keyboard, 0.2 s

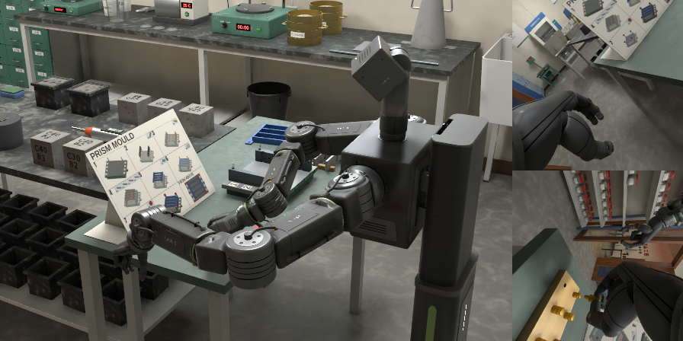R -123 948 1645, -51 71 49, -72 -4 -69, 0, tips 14 29 90, 16 46 92, 5 36 55, -8 33 49, -18 34 45. L -296 918 1455, 0 100 0, 72 0 -69, 34, tips 13 -16 104, 20 -62 105, 6 -63 106, -9 -34 55, -18 -33 50. Base. Camera 1815, 0 41 91, 100 1 0

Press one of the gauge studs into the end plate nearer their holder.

R> d5 r28 w26 k7 e4 l1 middle 0 1 -2 ring 0 1 -2 little 0 0 -1 L> x1
